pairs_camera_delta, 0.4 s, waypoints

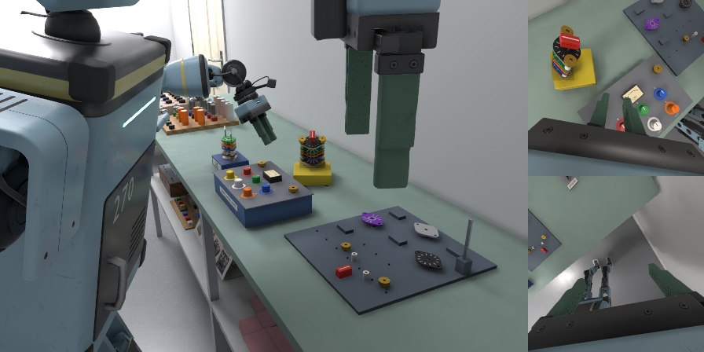R 82 -27 340, 4 93 37, -2 38 -93, 110. L 16 -107 1278, 48 87 11, -45 35 -82, 25. Base. Camera 547, -4 -93 -37

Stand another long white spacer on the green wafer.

R: position x=+0 y=+0 z=+0 | L: position x=+78 y=+50 z=-109 rotation rx=-0.4 ry=-5.1 rz=-2.1 | base forward=+0 left=+0 turn_left=+0.0
